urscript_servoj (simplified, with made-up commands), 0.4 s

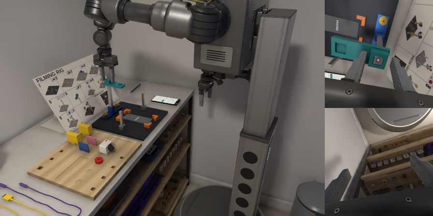R joints -27 6 -12 131 -1 -104 14, 226 -222 26, 0 0 -100, 0 100 0, 110. L joints 98 11 -118 74 -66 15 71, 604 148 215, 0 0 -100, 99 11 0, 44. Torso joints 876. Base. Camera -258 1043 703, 46 -75 -48, -86 -51 -2
right: servoj([-0.4709, 0.1020, -0.2048, 2.2887, -0.0136, -1.8078, 0.2416])
right: rq_move(0)
left: servoj([1.7165, 0.1941, -2.0674, 1.2983, -1.1574, 0.2584, 1.2334])
left: rq_move(153)
set_torso([0.876])
set_base([0.000, 0.000, 0.0000])

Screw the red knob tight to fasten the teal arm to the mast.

right: servoj([-0.4688, 0.1024, -0.2066, 2.2893, -0.0153, -1.8110, 0.2451])
left: servoj([1.7932, 0.2486, -2.0550, 1.3965, -1.1862, 0.2822, 1.2781])
left: rq_move(130)
set_base([0.000, 0.000, 0.0002])
